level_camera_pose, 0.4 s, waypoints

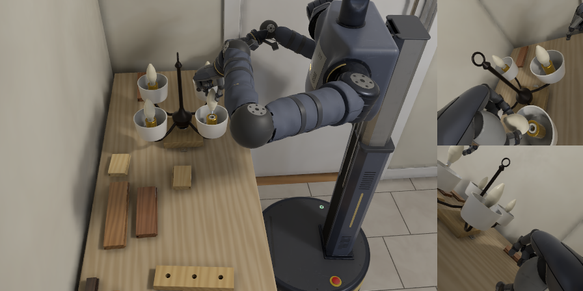R 32 932 1417, -48 85 -23, -77 -53 -36, 32, tips 15 14 124, 15 79 126, 6 44 74, -10 40 66, -21 39 60. L -19 802 1064, 1 100 -1, 77 -1 -64, 15, tips 15 -25 124, 15 -64 125, 6 -45 63, -10 -43 56, -22 -42 51. Base. Camera 1894, 0 69 72, 100 0 0
R508733604452585477423447464032t500500500i500500500m500500500r500500500l500500500 L495700516501600499577499436015t500500500i500500500m500500500r500500500l500500500 B500500500

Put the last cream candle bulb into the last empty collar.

L495701516501600500577499436000t501485497i502514496r500501500
